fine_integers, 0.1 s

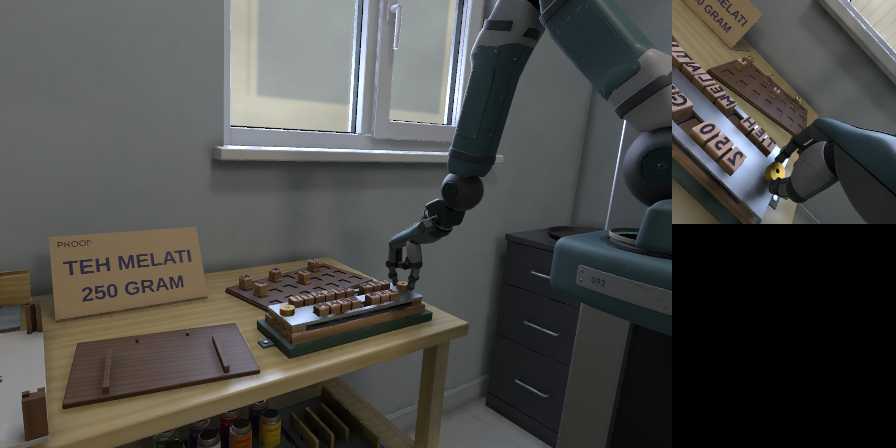R 94 -428 69, 0 1 -100, 4 -100 -1, 10, tips 10 29 125, 20 64 126, 7 44 70. Base. Camera 724 213 365, -56 -80 -20, -82 56 5
9360,-42793,6913,-31346,-683,0,983,1025,2916,12472,2024,6355,12560,685,4444,7022,0,0,0

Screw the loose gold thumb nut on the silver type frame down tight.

9345,-42760,6898,-31335,-698,-22,0,2024,4116,12172,1639,5296,12250,683,4439,7028,-3,0,-1
